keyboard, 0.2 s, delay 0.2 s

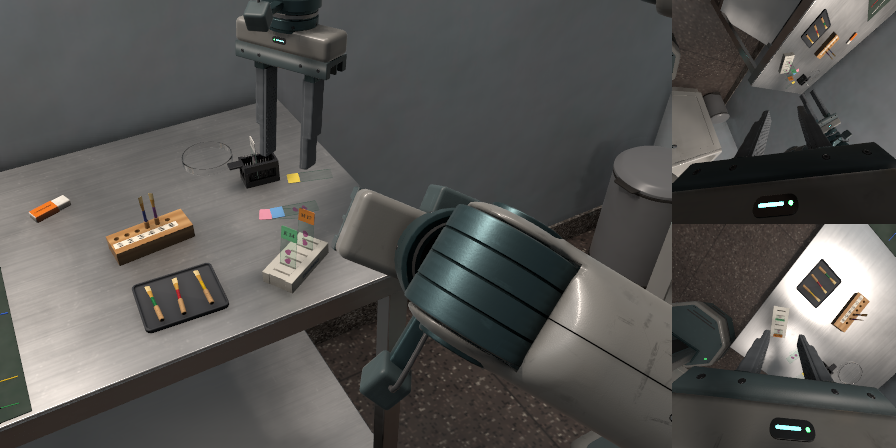R -71 490 742, -8 99 -12, -86 -1 51, 50. L 42 395 468, -13 55 82, -91 -39 12, 50. Camera 678, -1 64 77, 100 2 0

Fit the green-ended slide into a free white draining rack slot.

esc
